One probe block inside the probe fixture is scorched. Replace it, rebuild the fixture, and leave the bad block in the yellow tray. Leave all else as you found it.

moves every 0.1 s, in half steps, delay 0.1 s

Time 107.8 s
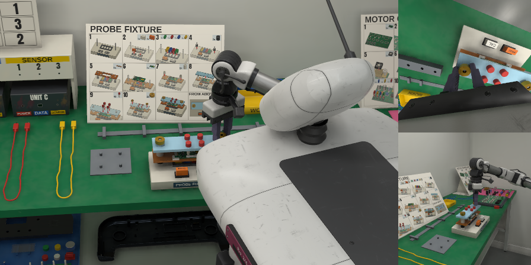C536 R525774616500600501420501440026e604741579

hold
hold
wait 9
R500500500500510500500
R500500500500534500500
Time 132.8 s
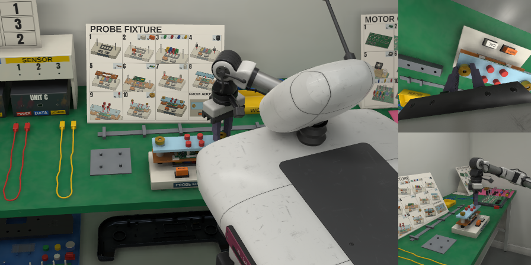C536 R525773615500600501420500440026e604740578

hold
R500498500e502488497
Re503482495
R501498498
R501498498e501486494
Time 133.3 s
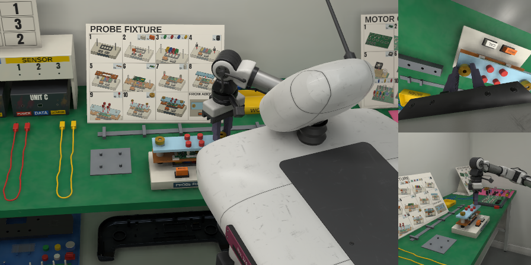C536 R525773615500600501420500440026e605738578

R500500500e500500500
hold
hold
hold
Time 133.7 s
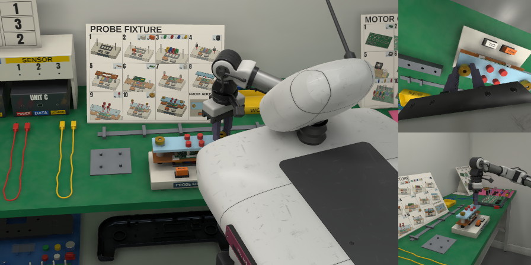C536 R525773615500600501420500440026e605738578

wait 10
R500502500
hold
hold
hold
R500500500500500500515
hold
hold
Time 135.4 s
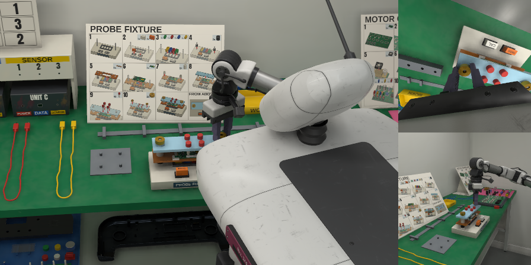C536 R525773615500600501420500440026e605738578

hold
hold
hold
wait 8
R500500500500512500500
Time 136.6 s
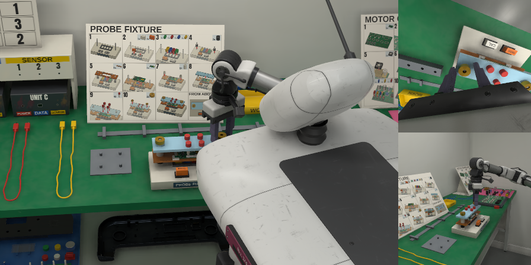C536 R525773615500600501420500440041e605738578

R500500500500536500500
R500500500500554500500
R500500500499562502500
R500500500499562502500
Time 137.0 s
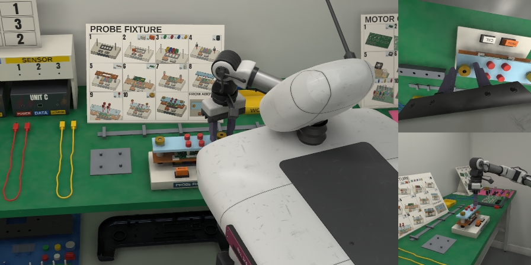C536 R525773615500600501409500459041e605736577

R500500500499562502500
R500500500500562500500
R500500500500562500500
R500500500500562500500
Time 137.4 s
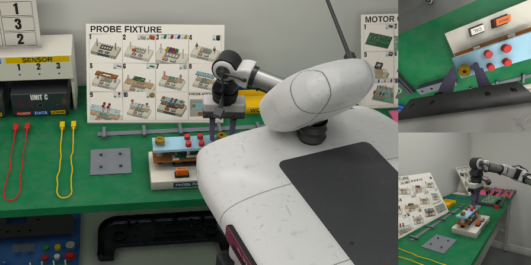C536 R525773615500600501400500505041e605733576

R500498500499562502500
R500498500499562502500
R500500500500562500500
R500502500500562500500
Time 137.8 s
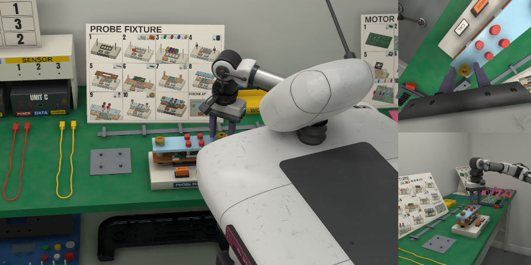C536 R525773615499600500413499549041e605730575

R500500500499562502500
R500500500499562502500
R500500500500562500500
R500500500500562500500
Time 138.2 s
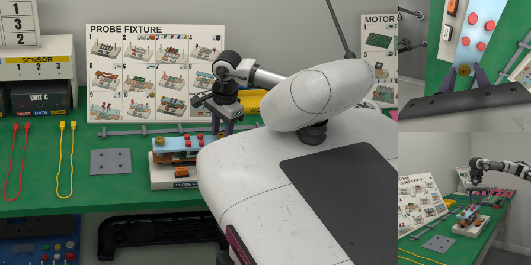C536 R525773615499600500444499583041e605726573

R500500500502562501500
R500500500502562501500
R499500502499562502500
R499498502499562502500
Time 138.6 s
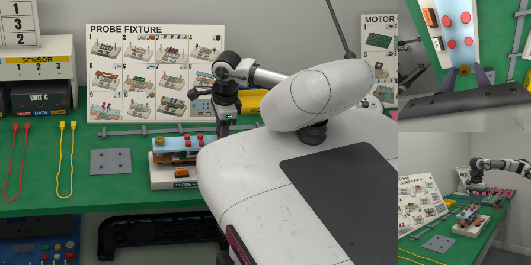C536 R525774615499600501487499599041e605721572

R500500500499562502500
R501500498500562500500
R502500501500562500500
R500500500499562502500
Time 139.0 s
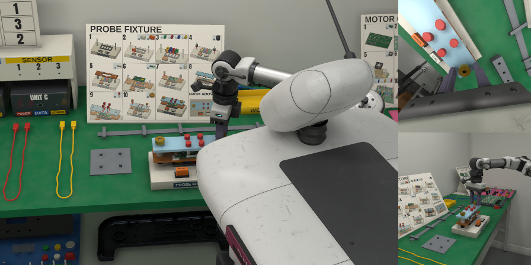C536 R525774615499600501533499594041e604717570

R500500500499562502500
R500500500500562500500
R500500500500500500500
hold
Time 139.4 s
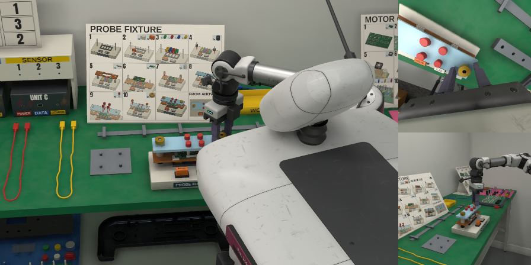C536 R525774616499600501572500569041e603712568

hold
hold
hold
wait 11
Re503516507
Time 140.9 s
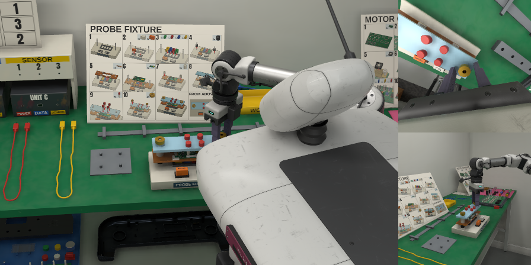C536 R525774616499600501564500577041e604714569

Re509548520
Re511570528
Re508578529
Re501580529
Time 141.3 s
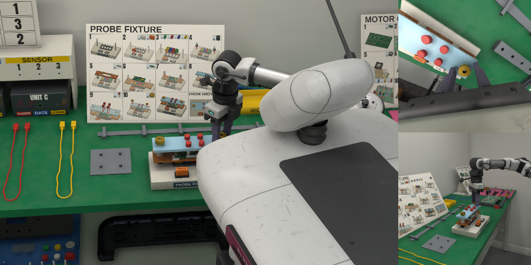C536 R525773616498600501564500577041e605722572

Re495580527
Re491578527
Re484578526
Re481578524
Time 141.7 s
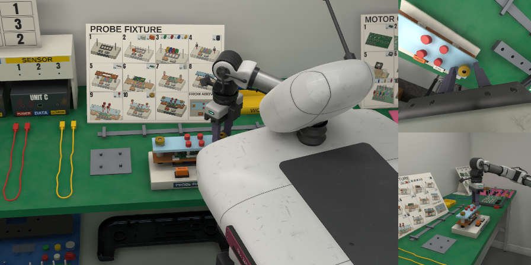C536 R525773616498600501564500577041e605739578

Re477576523
Re479554515
hold
hold
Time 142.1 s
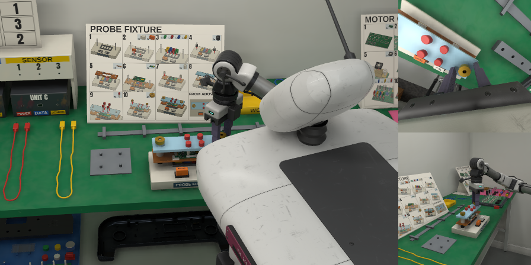C536 R525774616498600501564500577041e600754582

hold
hold
hold
Re504488498
hold
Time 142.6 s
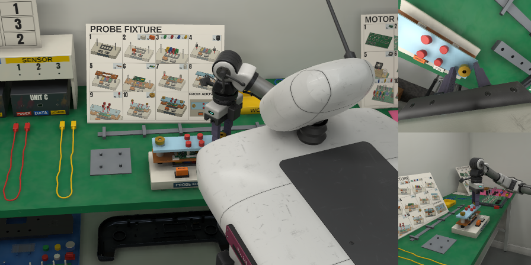C536 R525774616499600501564500577041e600755582

Re507486497
R498500499
hold
hold
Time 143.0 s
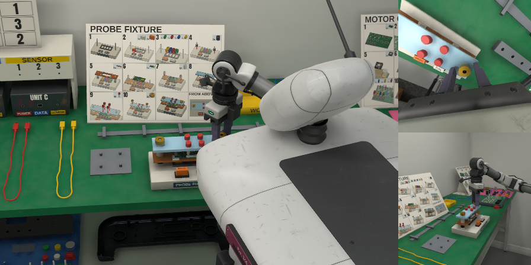C536 R525773615499600501563500577041e601752582

hold
R502500501500510500500
R503500499500528500500
R501500498500540500500
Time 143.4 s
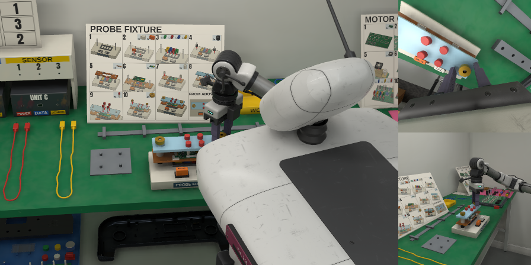C536 R525773615499600501568500574041e601752582

R500500500500534500500
hold
hold
hold
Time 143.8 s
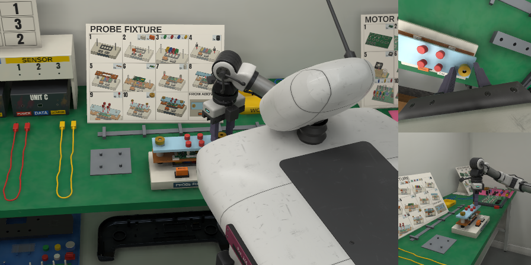C536 R525773615499600501580500560041e602751581

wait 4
R499500502500500500497
hold
R500500500
hold
R500500500500500500497
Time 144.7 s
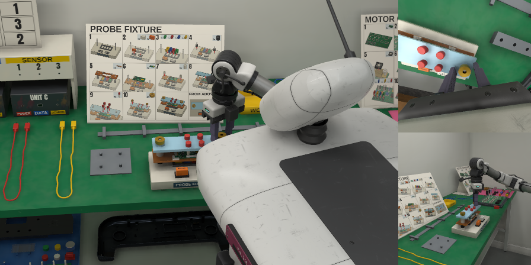C536 R525773616499600501580500560038e601751581

R500500500
R500500500500500500497
hold
R500500500500500500497
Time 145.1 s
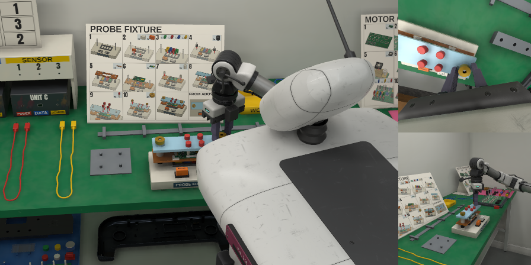C536 R525773616499600501580500560032e602751581

hold
R500500500500500500497
hold
R500500500500500500497
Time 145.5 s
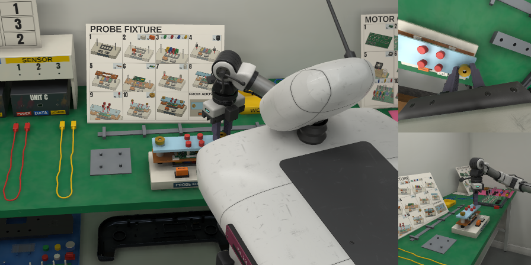C536 R525773616499600501580500560027e602751581

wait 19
R500500500500482500500
R500500500500450500500
R500500500500428500500
R500500500500422500500
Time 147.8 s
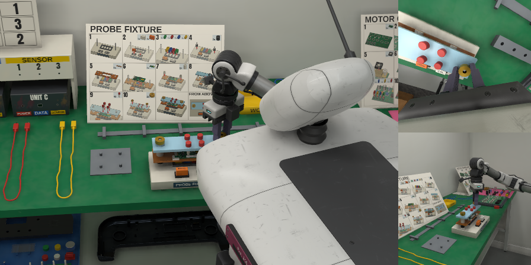C536 R525773616499600501569500572026e601751581

R500500500501420498500
R500500500501420498500
R500500500501420498500
R500500500500420500500
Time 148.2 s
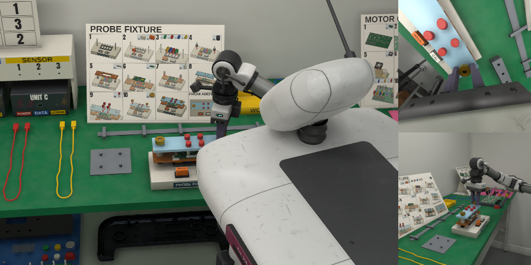C536 R525773616499600501517499599026e601752582

R500500500500420500500
R500500500501420498500
R500500500501420498500
R500500500501418498500
